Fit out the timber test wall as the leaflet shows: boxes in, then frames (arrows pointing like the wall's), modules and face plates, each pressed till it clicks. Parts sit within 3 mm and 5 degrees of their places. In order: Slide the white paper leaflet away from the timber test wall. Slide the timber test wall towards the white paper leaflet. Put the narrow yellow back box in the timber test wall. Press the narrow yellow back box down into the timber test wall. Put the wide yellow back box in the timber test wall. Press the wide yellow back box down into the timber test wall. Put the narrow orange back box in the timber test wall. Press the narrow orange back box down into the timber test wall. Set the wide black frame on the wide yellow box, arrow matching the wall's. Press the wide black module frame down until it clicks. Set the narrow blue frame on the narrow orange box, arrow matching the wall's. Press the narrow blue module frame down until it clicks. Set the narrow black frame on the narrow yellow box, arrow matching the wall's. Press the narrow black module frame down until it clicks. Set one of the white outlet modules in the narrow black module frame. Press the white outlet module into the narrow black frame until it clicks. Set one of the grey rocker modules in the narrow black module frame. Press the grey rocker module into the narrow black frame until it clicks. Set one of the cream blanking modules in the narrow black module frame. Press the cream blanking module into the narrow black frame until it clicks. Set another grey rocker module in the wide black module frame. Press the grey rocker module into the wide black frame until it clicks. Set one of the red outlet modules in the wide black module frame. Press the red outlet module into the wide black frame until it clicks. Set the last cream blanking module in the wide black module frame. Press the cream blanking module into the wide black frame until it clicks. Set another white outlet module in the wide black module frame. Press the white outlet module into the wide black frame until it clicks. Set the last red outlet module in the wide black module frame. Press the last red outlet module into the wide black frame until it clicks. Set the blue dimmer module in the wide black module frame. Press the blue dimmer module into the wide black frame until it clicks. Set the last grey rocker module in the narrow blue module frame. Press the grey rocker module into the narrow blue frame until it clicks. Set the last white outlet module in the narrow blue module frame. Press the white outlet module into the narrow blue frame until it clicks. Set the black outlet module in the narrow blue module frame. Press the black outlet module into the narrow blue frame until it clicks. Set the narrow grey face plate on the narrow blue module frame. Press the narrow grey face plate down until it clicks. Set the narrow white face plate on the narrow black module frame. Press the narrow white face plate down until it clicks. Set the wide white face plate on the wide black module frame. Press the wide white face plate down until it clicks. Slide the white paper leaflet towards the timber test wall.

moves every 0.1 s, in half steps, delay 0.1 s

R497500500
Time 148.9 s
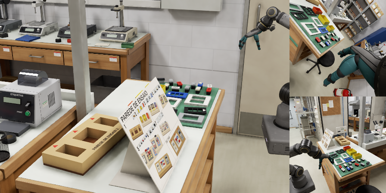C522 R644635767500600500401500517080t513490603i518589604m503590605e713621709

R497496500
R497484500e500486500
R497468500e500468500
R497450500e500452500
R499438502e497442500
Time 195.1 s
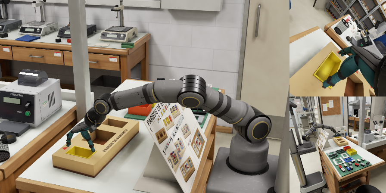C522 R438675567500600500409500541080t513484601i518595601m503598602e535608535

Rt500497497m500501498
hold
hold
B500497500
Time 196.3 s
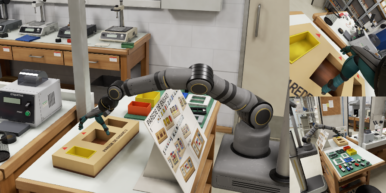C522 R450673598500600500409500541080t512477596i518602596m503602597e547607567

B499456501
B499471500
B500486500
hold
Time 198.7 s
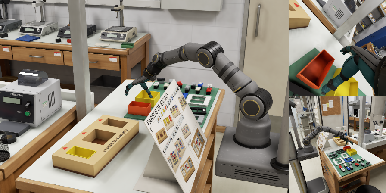C522 R493674690500600500406500533080t512477596i518602596m503603597e564603623

R554502611
R539504581
R527504556
R515504533
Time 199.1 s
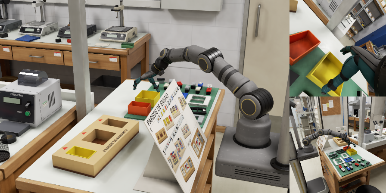C522 R502674708500600500405500532080t512477596i518602596m503603597e567614637

R509502520
hold
hold
hold
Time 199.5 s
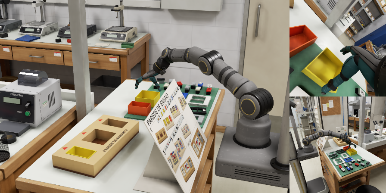C522 R503675711500600500405500532080t512477596i518602596m503603597e568617638

R500500500500498500500
hold
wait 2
R498508499
R497518497
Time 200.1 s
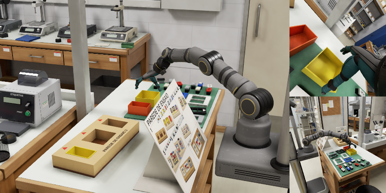C522 R503675711500600500405500532080t512477596i518602596m503603597e568617639

R498530496
R497536497
R498532499
R500526500t500502502i500497502m500498502
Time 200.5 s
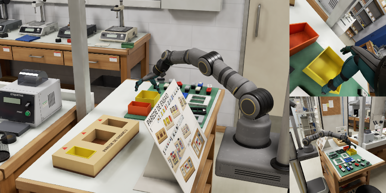C522 R502679710500600500405500532080t512477596i518602596m503603597e568618639

R500516500t500508505i500491505m500492505
R501510498t500508506i500495503m500497502
Rt500504502i500498501
Rt501496497i500498502m500497502
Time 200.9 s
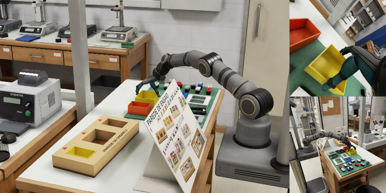C522 R503682710500600500405500532080t512482600i518596600m503598600e567619639

Rt501494496i500501500
Rm500495503
Rt500500499i500497502m500501500
R500498500t500505502i500494502m500500499
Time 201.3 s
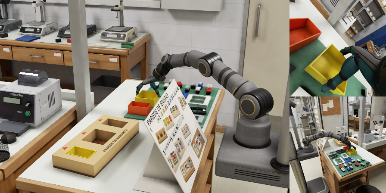C522 R503682710500600500405500532080t513477597i518597600m503595603e567619639

R500488500t500509504i500491503m500498500
R502478501t500509504i500491503
R500466500m500498501
R500462500t500507503i500493503m500497501
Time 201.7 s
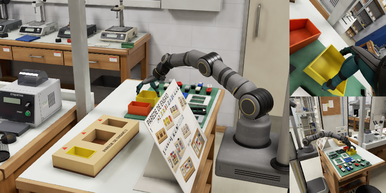C522 R503681710500600500405500532080t513482599i518592602m503594602e568618639

R500470500t500507503i500491503m500497501
R500482500
R500492500
hold
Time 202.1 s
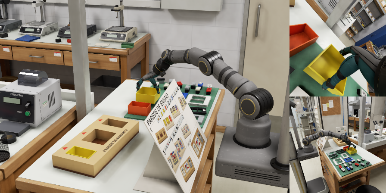C522 R503676710500600500405500532080t513483600i518592602m503593603e568617639

hold
hold
R494482485502502501500
R485466467
R473448439
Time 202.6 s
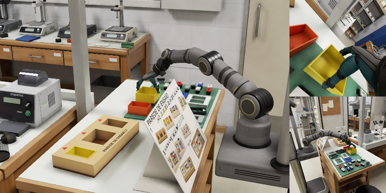C522 R502676710500600500405500532080t513483600i518593602m503593603e568617638

R463442413e486430432
R450454384501502498500
R441470364t499505501i499490503
R435488349503504500500
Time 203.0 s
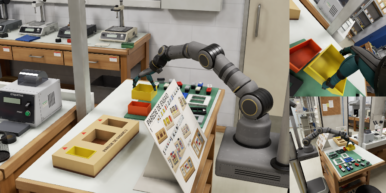C522 R496667696500600501406499533080t513484600i518593602m503593603e565603625

R432494343503504500500
R431496341503504500500
R430496339503504500500
R430498339503504500500
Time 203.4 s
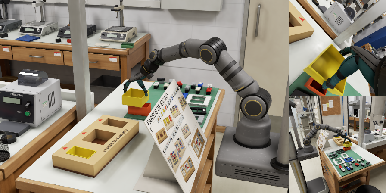C522 R484666671500600503406499535080t513484600i518593602m503593603e564595610

R431498341503506500500
R431496341
R430496342503506500500
R429496341
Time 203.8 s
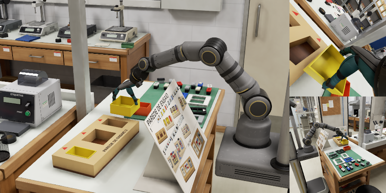C522 R474666648500600504407498538080t513484600i518593602m503593603e562594599

R429496341503504500500e473534400
R431498341503504500500
R432498343
R439498360502504501500t499504501m501497501
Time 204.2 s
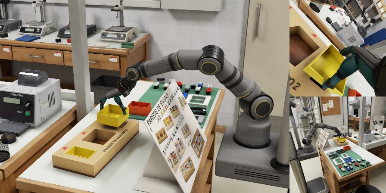C522 R463666623501600506408498540080t513484600i518593602m503593603e558599583

R447500382502502501500
R462504414
R476508441
R487510469
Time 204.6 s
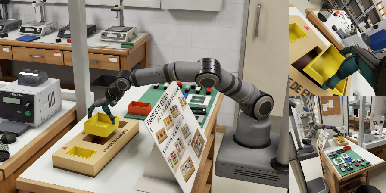C522 R453666602501600507409498541080t513483600i518592602m504592603e554607573

R493510484
hold
hold
hold
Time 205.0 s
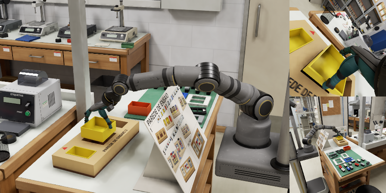C522 R451668597500600507409498541080t513483600i518592602m504592603e552609572

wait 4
R502498504
hold
R502498504500502500500
R502498501
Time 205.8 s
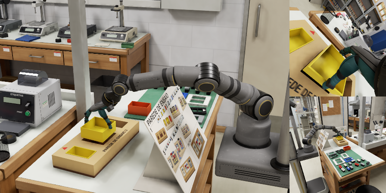C522 R451668597500600507409498541080t513483600i518592602m504592603e552609572

hold
hold
hold
Ri499489503e500490516
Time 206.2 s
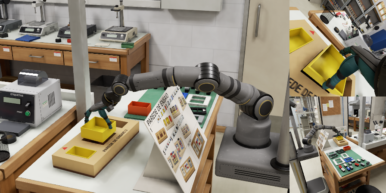C522 R451668597500600507409498542080t513483600i518592602m504592603e552609572

Re501482527
R500498503e502478538
Re501480540
Re501484540
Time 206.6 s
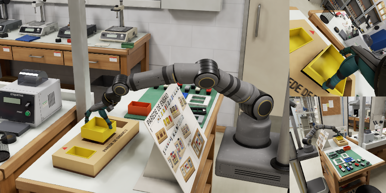C522 R451668597501600507409498542080t513483600i518592603m504592603e553607577

hold
hold
hold
hold
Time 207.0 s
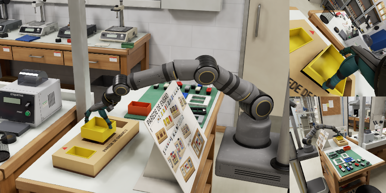C522 R451668597500600507409497542080t513483600i518592603m504592603e553605580

hold
R500504503503498500500
R499510502507496498500
R499514502
R499514502
hold
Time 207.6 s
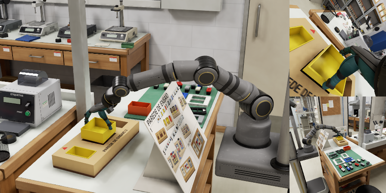C522 R451669598501600510409497540080t513483600i518592603m504592603e552606579

R502506501t500505501m499498500
R503502500
R503502497497500500500
R501504498494500498500
